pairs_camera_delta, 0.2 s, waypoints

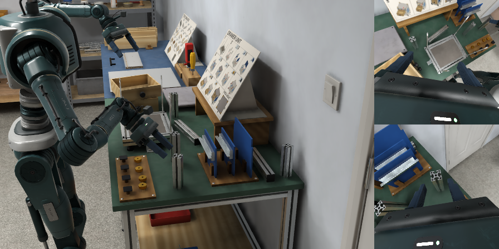R -71 86 1496, 75 66 7, -27 39 -88, 54. L -254 -316 1924, 58 82 1, -48 35 -80, 110. Base. Camera 1641, -2 -91 -41

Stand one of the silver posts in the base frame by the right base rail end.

R: position x=+10 y=+8 z=+1 | L: position x=+0 y=+0 z=+0 | base forward=+0 left=+0 turn_left=+0.0
